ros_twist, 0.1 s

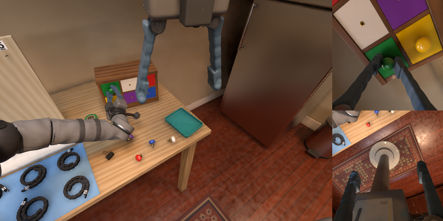R 327 -94 1255, 0 0 -100, 5 -100 0, 124. L 766 99 949, 99 15 1, -9 65 -75, 24. Camera 100 -18 1430, 70 -16 -70, -22 -98 0

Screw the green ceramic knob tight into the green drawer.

right_twist: {linear: {x: 0.000, y: 0.000, z: 0.000}, angular: {x: 0.00, y: 0.00, z: 0.00}}
right_gripper: {position: 0.124}
left_twist: {linear: {x: 0.000, y: 0.000, z: 0.000}, angular: {x: 0.21, y: 0.07, z: 0.01}}
left_gripper: {position: 0.035}
